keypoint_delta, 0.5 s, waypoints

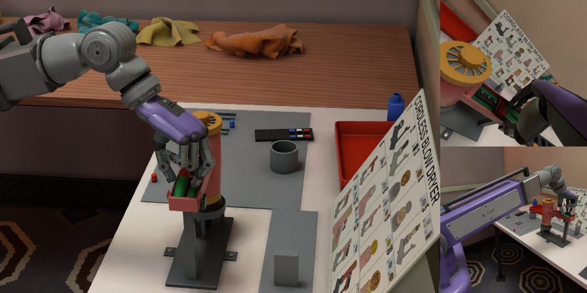R -78 600 979, -4 99 -15, 96 0 -29, 27, tips 15 26 122, 23 68 123, 6 69 123, -8 32 78, -18 32 69. Base. Camera 795, -2 49 87, 100 4 0

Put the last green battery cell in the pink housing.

R489487486493503527521504530t500493500i500507500m500506500r500499499l500500501 B500500500
